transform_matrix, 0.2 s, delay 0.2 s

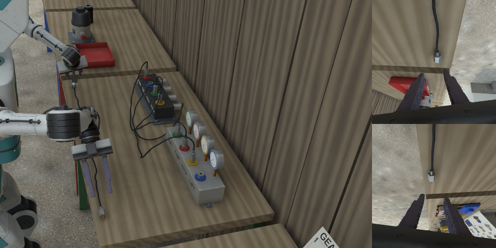R 372 -378 95, 6 -71 -70, 98 -9 18, 46. L 402 486 77, 11 70 -70, -98 -3 -19, 46. Base. Camera 175 -1520 1144, 32 77 -55, 94 -33 9
right matrix: 0.185 0.981 0.064 0.372 0.703 -0.086 -0.706 -0.378 -0.687 0.176 -0.705 0.095; gripper: 0.046
left matrix: 0.155 -0.982 0.108 0.402 -0.709 -0.034 0.704 0.486 -0.688 -0.185 -0.702 0.077; gripper: 0.046
base: 0.000 0.000 0.000

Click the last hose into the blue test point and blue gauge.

right matrix: 0.023 0.999 -0.023 0.373 0.645 -0.032 -0.764 -0.377 -0.764 0.002 -0.645 0.062
left matrix: -0.014 -1.000 0.017 0.399 -0.646 0.022 0.763 0.487 -0.763 0.000 -0.646 0.060
